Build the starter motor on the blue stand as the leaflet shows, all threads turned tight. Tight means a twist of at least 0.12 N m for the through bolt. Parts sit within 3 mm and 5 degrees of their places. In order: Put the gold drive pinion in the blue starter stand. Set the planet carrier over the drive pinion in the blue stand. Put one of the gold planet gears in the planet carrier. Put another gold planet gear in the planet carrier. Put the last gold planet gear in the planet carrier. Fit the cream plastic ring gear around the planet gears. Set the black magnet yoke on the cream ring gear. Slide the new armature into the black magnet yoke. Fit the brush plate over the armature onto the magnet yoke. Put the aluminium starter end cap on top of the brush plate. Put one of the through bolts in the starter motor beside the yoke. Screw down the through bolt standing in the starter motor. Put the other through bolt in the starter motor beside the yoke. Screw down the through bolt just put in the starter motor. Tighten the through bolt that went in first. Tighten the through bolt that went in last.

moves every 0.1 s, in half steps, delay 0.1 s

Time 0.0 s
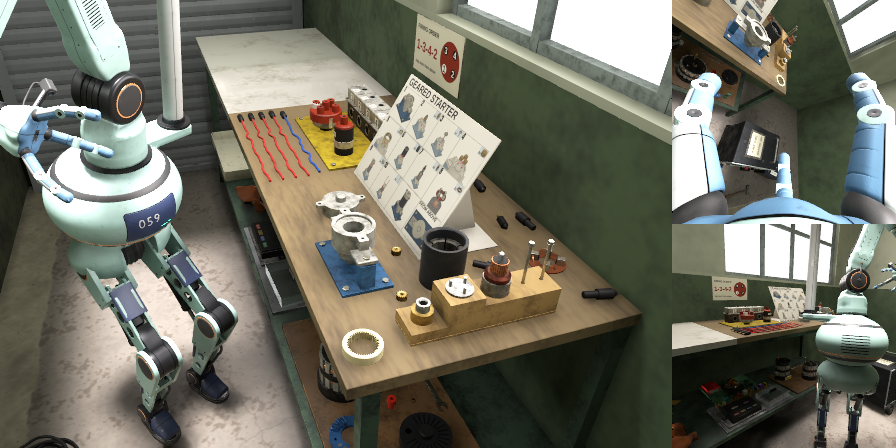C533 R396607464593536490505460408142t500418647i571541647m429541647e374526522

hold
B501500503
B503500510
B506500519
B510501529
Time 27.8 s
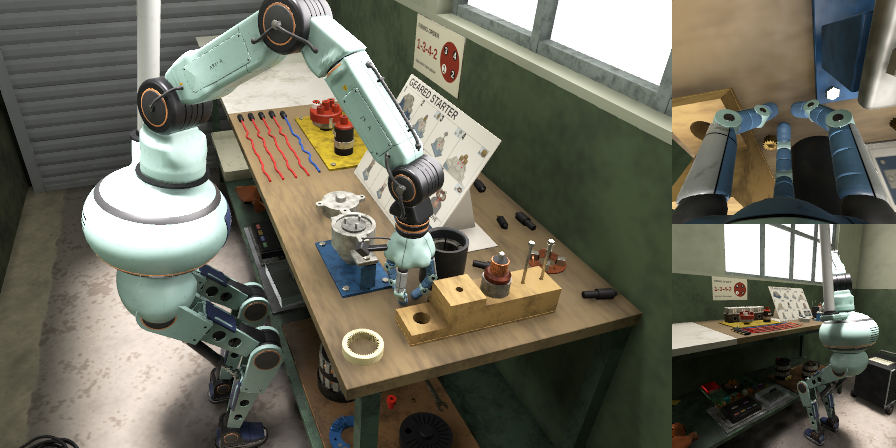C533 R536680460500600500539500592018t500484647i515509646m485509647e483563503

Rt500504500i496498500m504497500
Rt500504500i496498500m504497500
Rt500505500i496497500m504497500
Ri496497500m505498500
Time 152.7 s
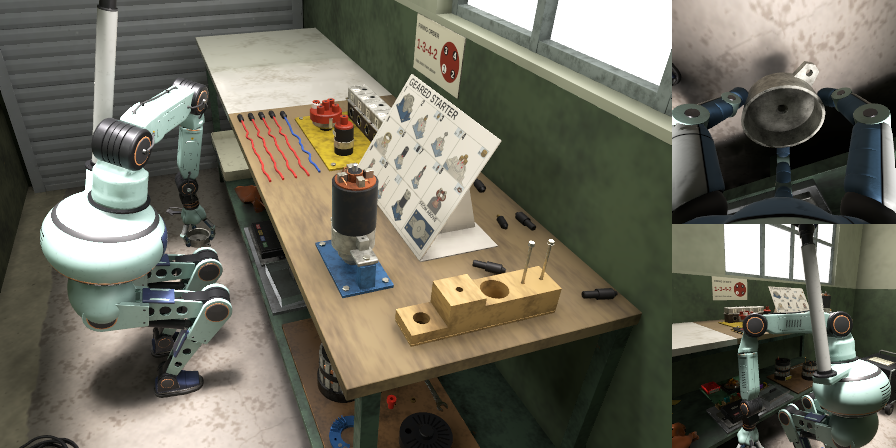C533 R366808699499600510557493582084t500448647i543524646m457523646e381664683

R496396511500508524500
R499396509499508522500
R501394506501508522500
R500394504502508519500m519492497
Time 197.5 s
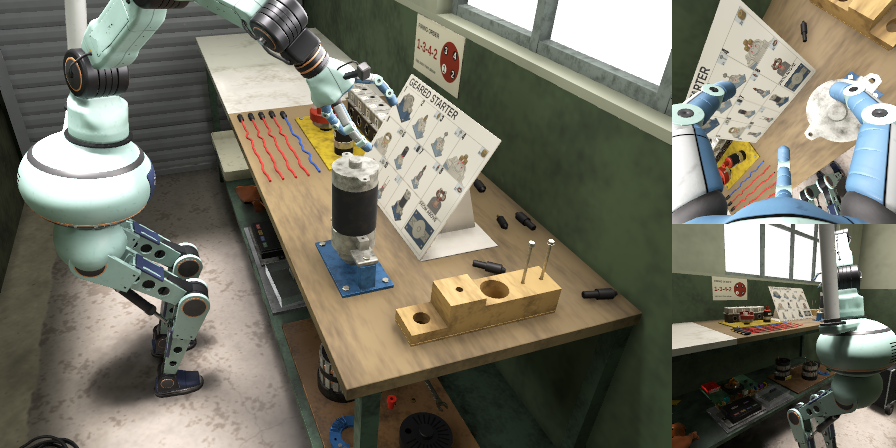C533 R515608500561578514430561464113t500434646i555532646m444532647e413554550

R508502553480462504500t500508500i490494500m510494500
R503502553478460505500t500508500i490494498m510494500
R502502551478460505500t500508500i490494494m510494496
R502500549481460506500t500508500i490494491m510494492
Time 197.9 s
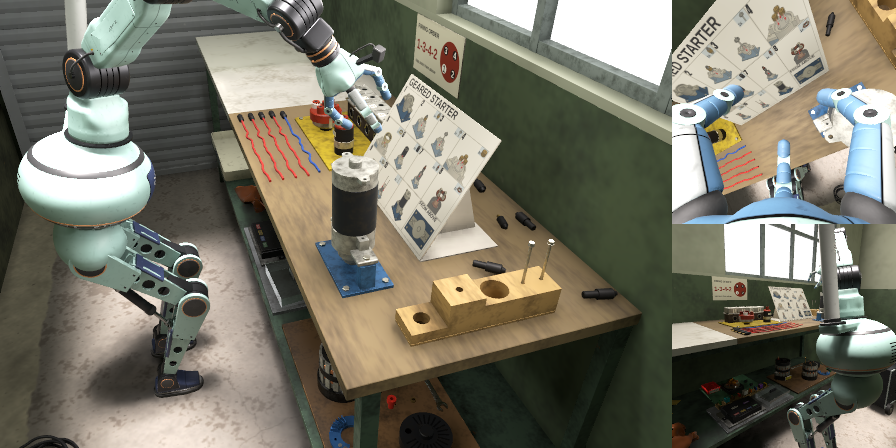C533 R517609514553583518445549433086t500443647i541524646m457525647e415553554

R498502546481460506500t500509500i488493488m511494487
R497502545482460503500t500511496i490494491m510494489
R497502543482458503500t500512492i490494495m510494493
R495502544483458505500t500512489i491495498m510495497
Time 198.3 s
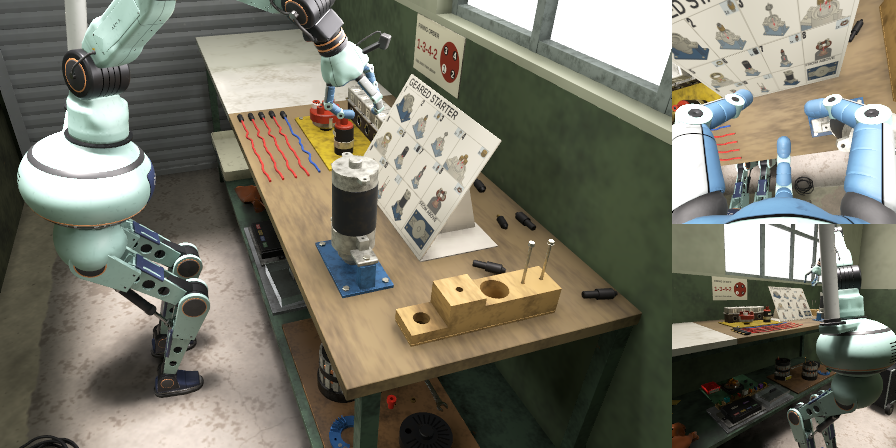C533 R517609524544588520468536413057t500454646i527516634m471516635e416552559

R494500542483460505500t500512490i490494500m511494500
R493500540483460505500t500510493i496497500m509495500
R494500537482458503500t500508497i496498500m504497500
R492500538485458504500t500506499m503498500
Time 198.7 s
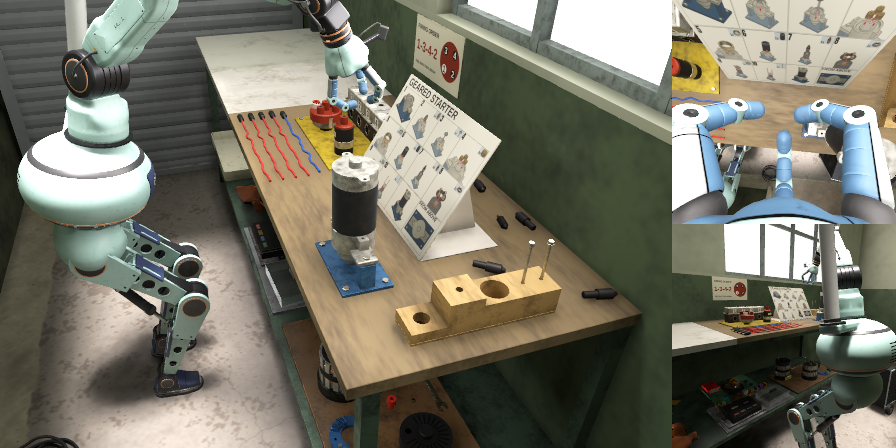C533 R515609533535592520496522403031t500470634i517510633m483510633e417552563

R492500536485460504500t500505500i498499500
R492498536485458504500t500504500
R492498536485458506500t500507500
R490498537485458506500
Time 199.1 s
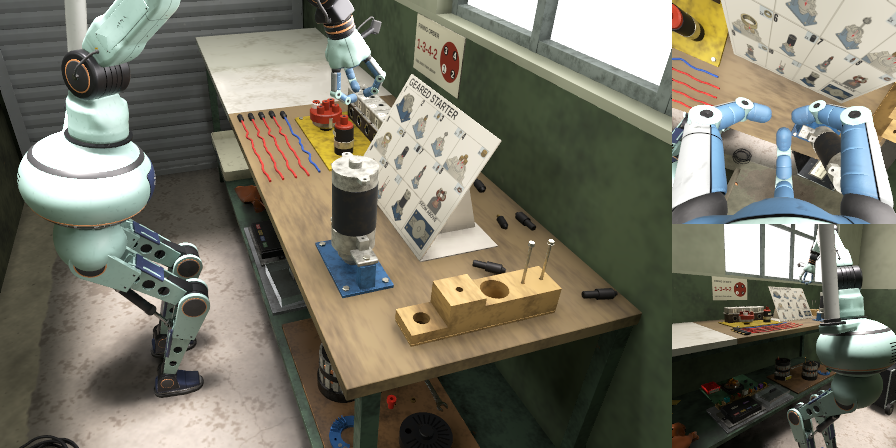C533 R513609541526595518527510404023t500477633i515509633m485508633e418551567

R489496535486458504500t500501499i498499499m501499499
R489494535487456506500t500501498i495497497m504498497
R491496534487458506500t500501500i499500500m500501500
R492496536487458506500t500502501i501501501m499501501
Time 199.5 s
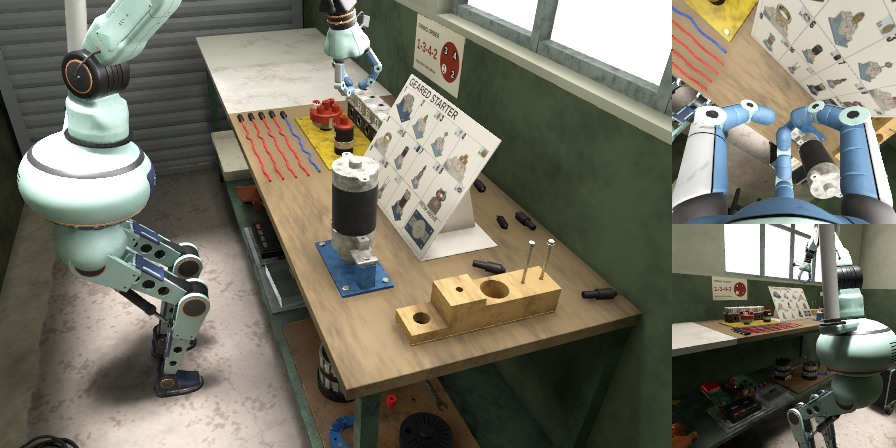C533 R511608548518597515553503415019t500481632i515508632m486508633e419550571

R490492537487456506500
R490492537490456507500
R492492538490458507500i501500500
R492492538490458507500
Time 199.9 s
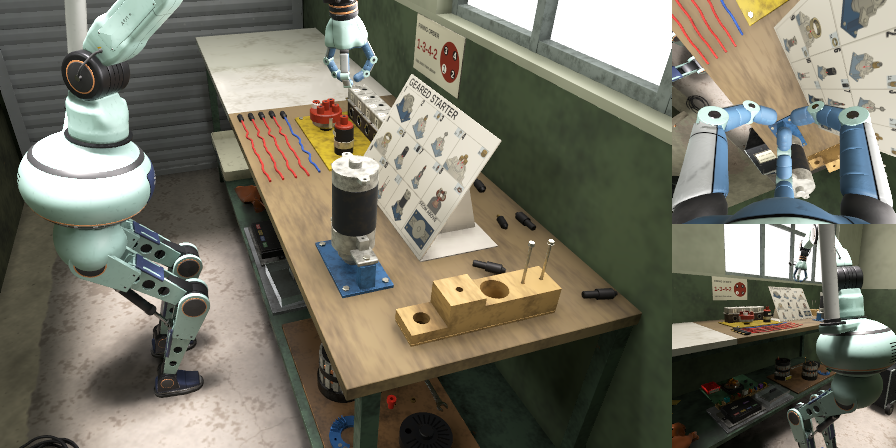C533 R508607556510599510578498437017t500483633i514509633m486508633e419550576

R491490541490460507500
R491490541492462506500
R494490537493466505500
R497492534494472502500
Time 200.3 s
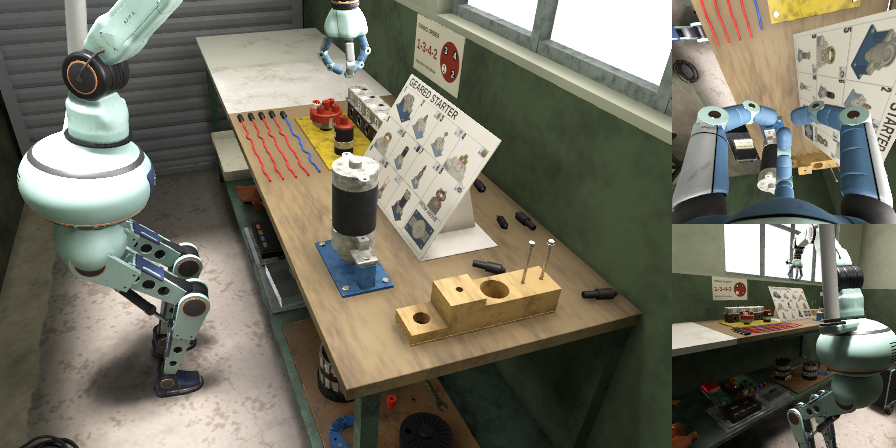C533 R506605566503600504595499468018t500483633i515508633m486508633e420549581

R498494527496478502500
R496494521497484503500
R497498514499490503500
R499500507
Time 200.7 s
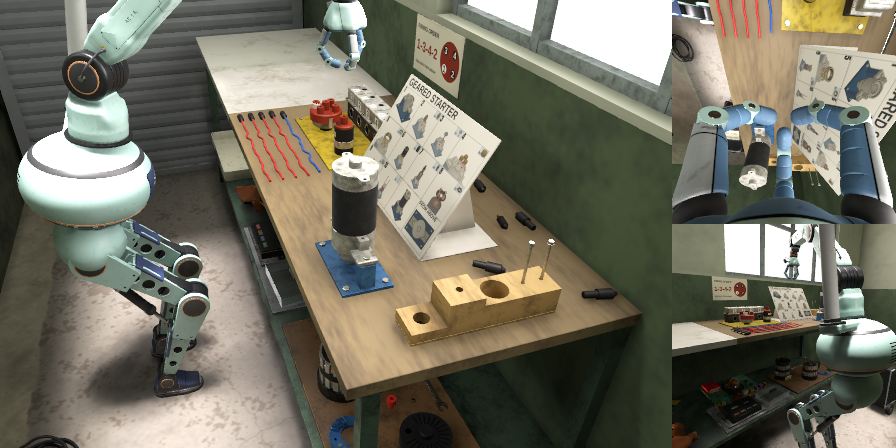C533 R505604571501600501599499484018t500483633i515508633m486508633e420549584

R501500502
R501500502500500500500
hold
hold
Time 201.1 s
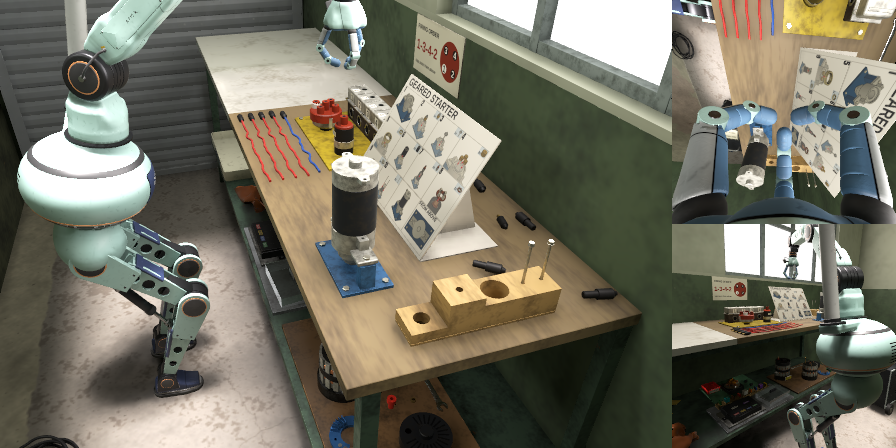C533 R505604573500600500599500487018t500483633i515508633m486508633e420549585

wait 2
B501498500
B501495500
B502492500
B503490500
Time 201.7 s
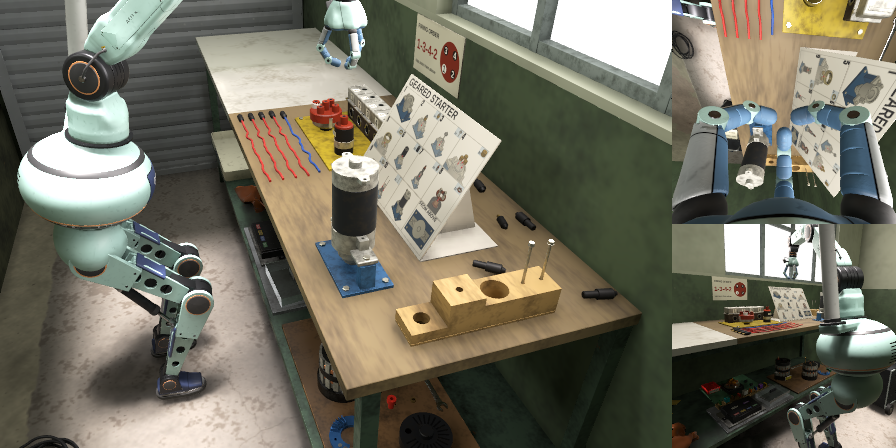C533 R506603572500600500599500487018t500483633i515508633m486508633e420549584

B504488500
B505485500
B505482500
B505481499
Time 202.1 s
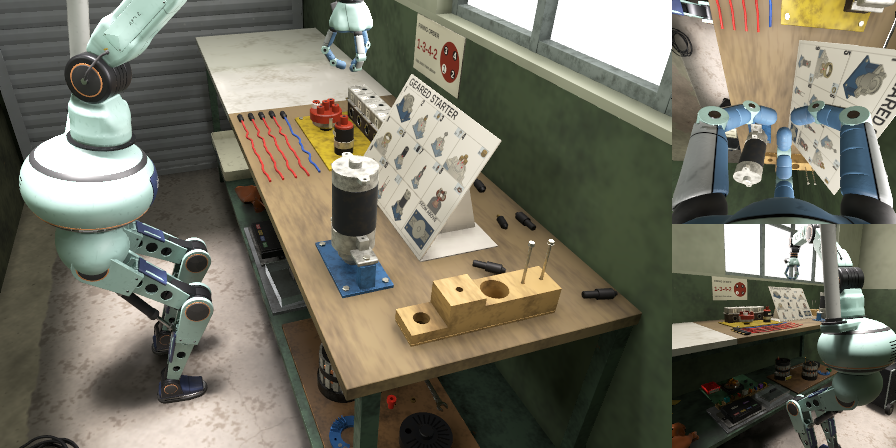C533 R509603568500600500599500487018t500483633i515508633m486508633e424549580

B506479499
B507476500
B508474500
B508472500
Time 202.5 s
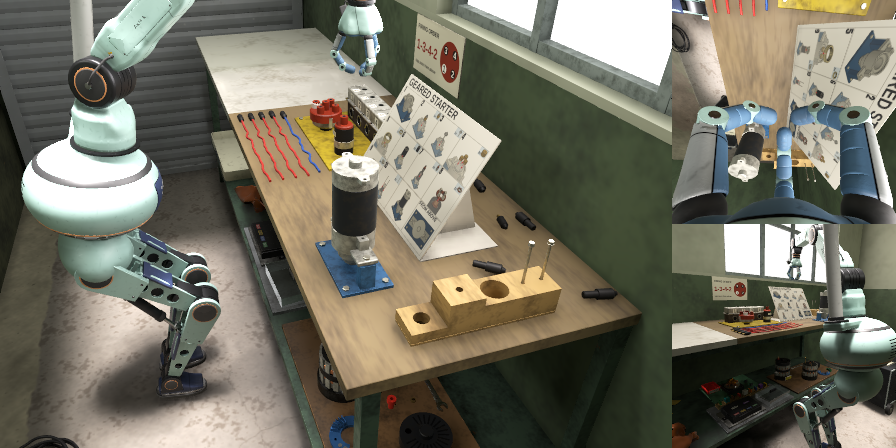C533 R514603560500600500599500487018t500483633i515508633m486508633e429549572

B509471500
B509470500
B509468499
B510466499
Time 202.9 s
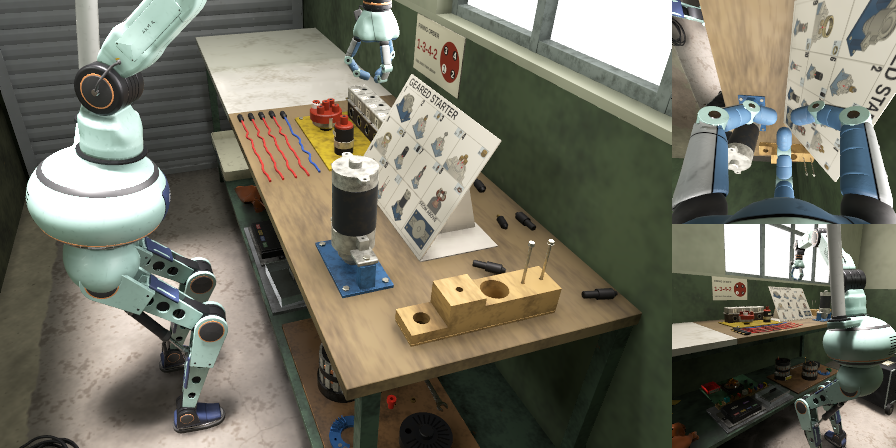C533 R522603549500600500599500487018t500483633i515508633m486508633e437549561

B511465500
B511464500
B510463499
B511462499
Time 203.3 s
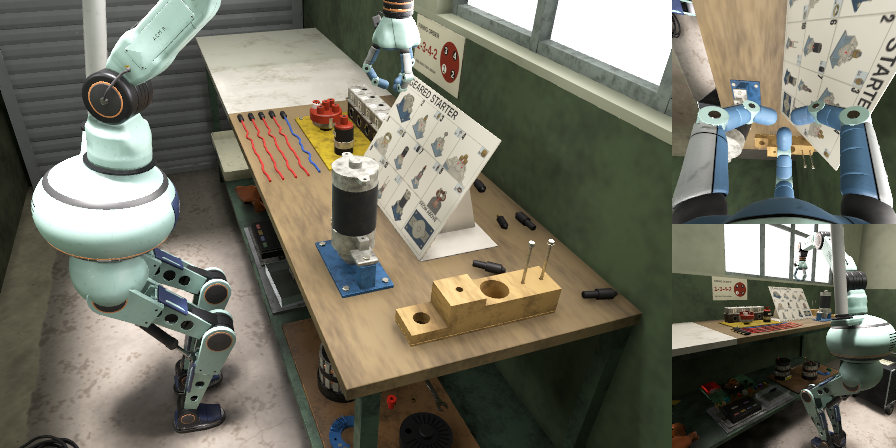C533 R532604535500600500599500487018t500483633i515508633m486508633e446549548

B511462500
B511461500
B512461499
B512461499
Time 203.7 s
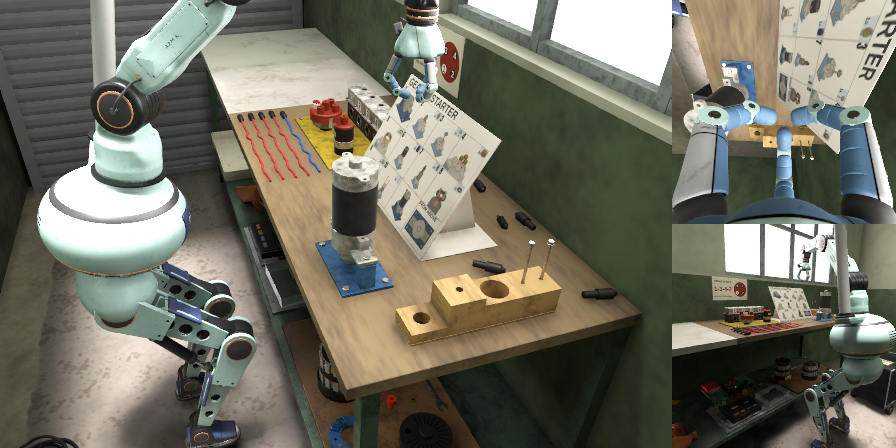C533 R542604521500600500599500486018t500483633i515508633m486508633e456549533

B512460500
B512460500
B512460499
B511461499
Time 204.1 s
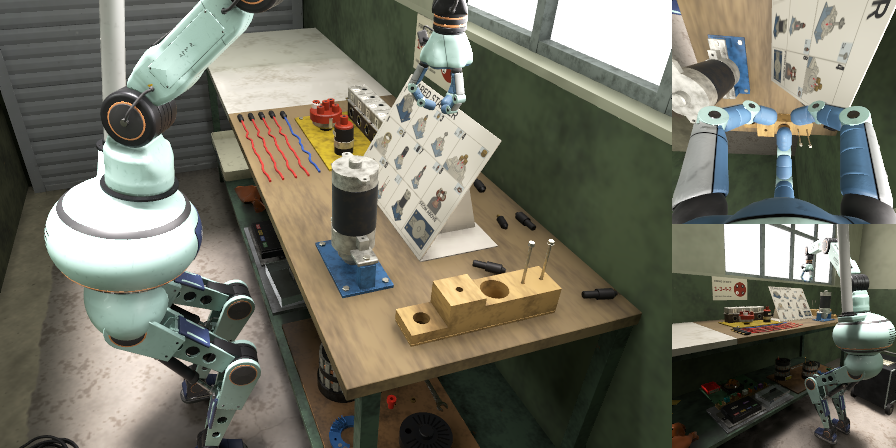C533 R552604505500600500599500486018t500483633i515508633m486508633e467549518

B511462500
B511463500
B511464500
B510465499
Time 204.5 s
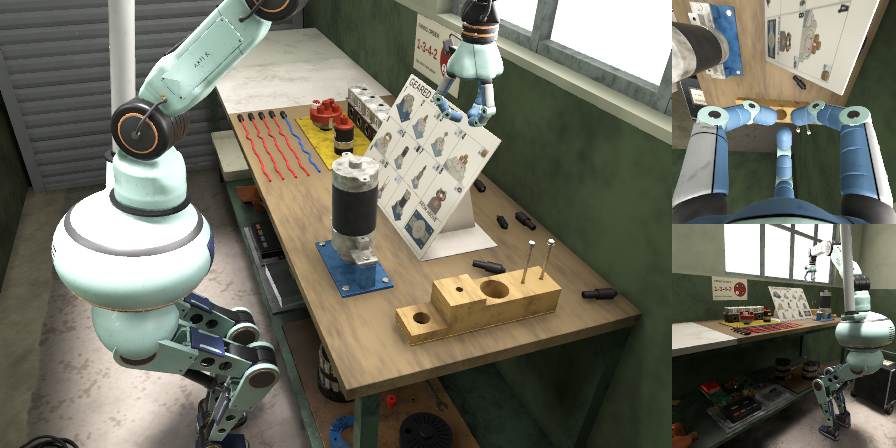C533 R562603491500600500599500486018t500483633i515508633m486508633e477549503

B510466499
B510467500
B509469500
B508470500
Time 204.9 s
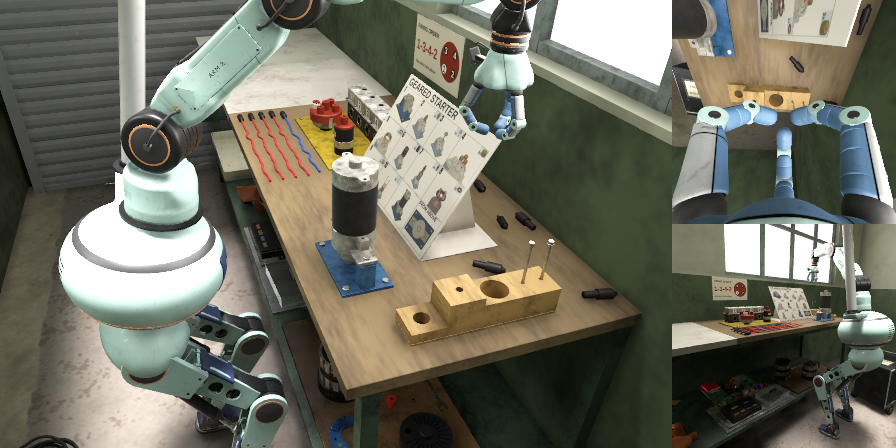C533 R572604478500600500599500486018t500483633i515508633m486508633e486549490

B508472500
B508474500
B508475499
B507477499
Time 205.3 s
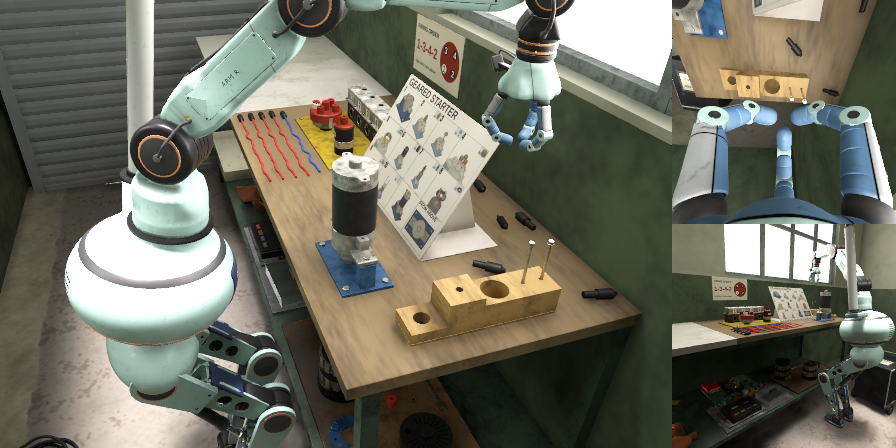C533 R579604467500600500599500486018t500483633i515508633m486508633e494549480

B506480500
B505483500
B504485500
B504487500
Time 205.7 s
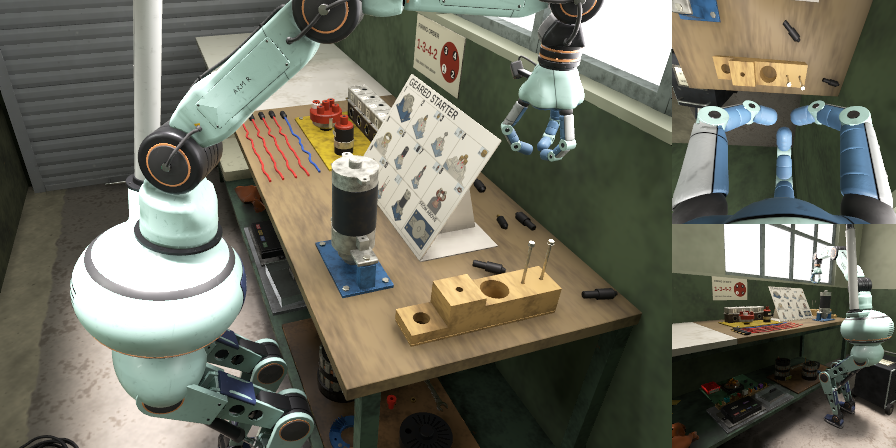C533 R584604460500600500599500486018t500483633i515508633m486508633e499549472

B503489500
B502492500
B502494500
hold
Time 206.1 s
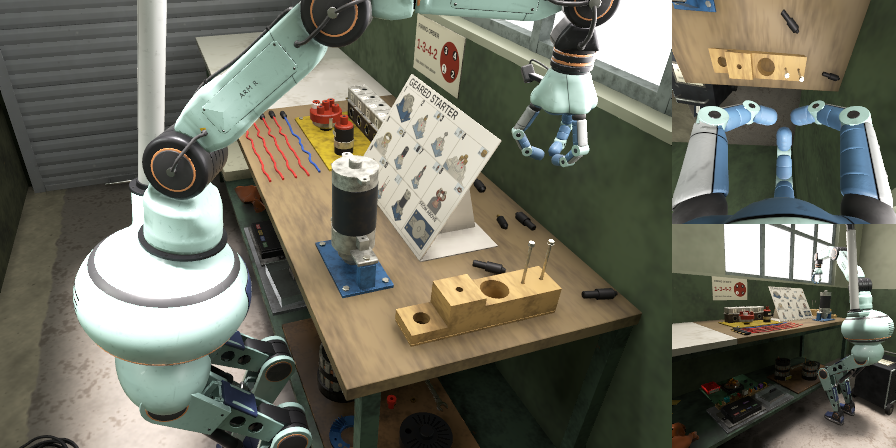C533 R587604455500600500599500486018t500483633i515508633m486508633e502549468

hold
hold
hold
hold
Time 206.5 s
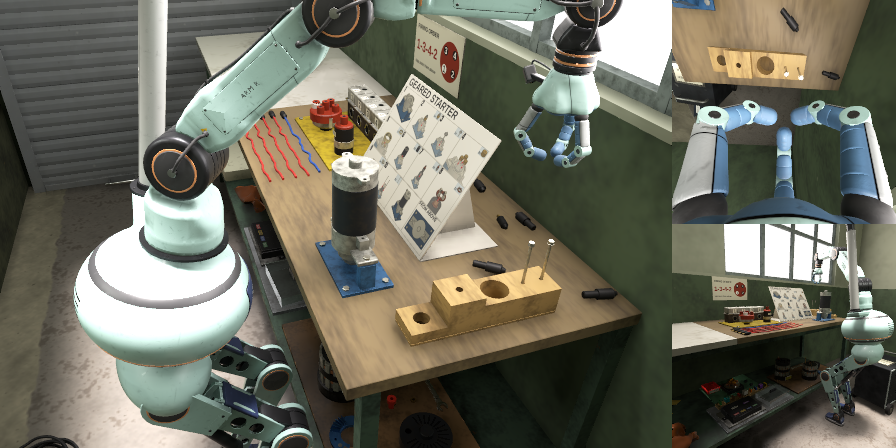C533 R588604454500600500599500486018t500483633i515508633m486508633e503549467

R502524499
R502550499
R502574499
R504590498
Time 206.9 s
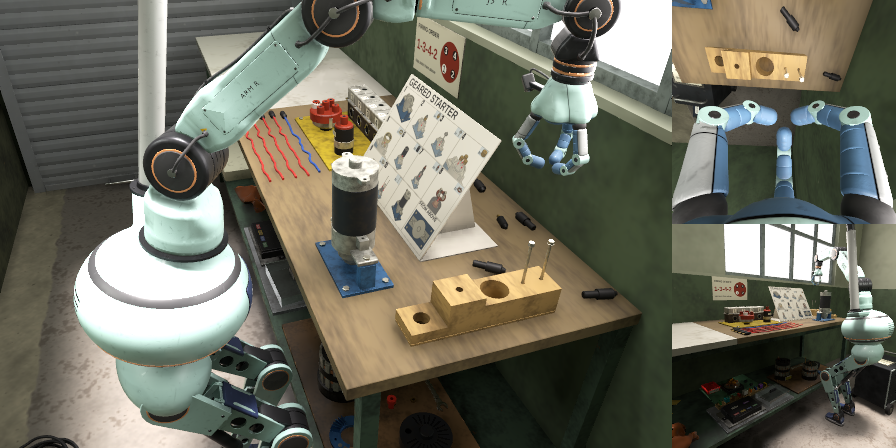C533 R588607454500600500599500486018t500483633i515508633m486508633e503549467

R504596498
R504592498
R502580499
R500560500
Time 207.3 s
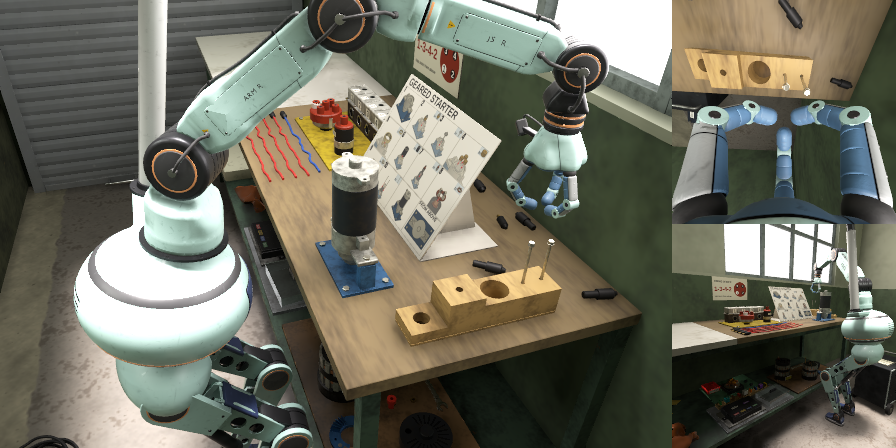C533 R589627454500600500599500486018t500483633i515508633m486508633e505551467

R500538500
R500520500
R502512499
R500506500
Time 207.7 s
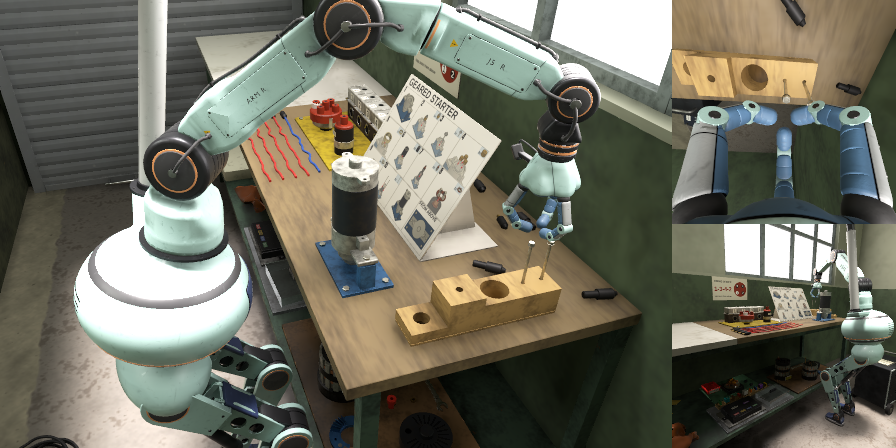C533 R589639454500600500599500486018t500483633i515508633m486508633e507553467

R500504500
hold
hold
hold
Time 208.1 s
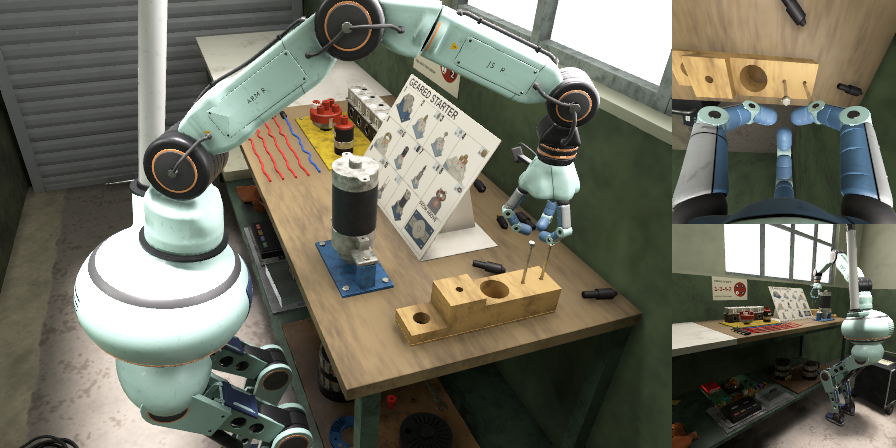C533 R589640454500600500599500486018t500483633i515508633m486508633e507554467

hold
R499514507500506500500
R497530514500510500500
R499532513
R501526506500502500500
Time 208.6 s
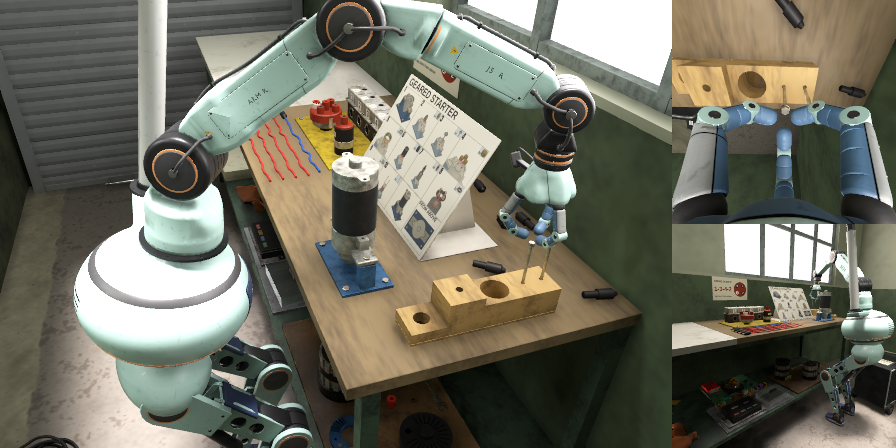C533 R589643455500600500598500482018t500483633i515508633m486508633e507554468

R499516503
hold
hold
Rt500505500i496498500m505497500
hold
